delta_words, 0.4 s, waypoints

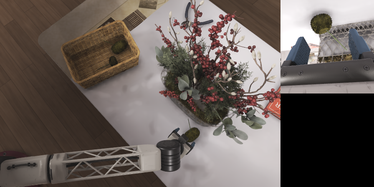R 141 1046 147, 43 79 44, -71 0 70, 80. Camera 1124, -5 94 33, 100 5 0

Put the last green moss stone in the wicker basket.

R right 48 down 54 away 28 tipaway 4 cw 6 tipright 4
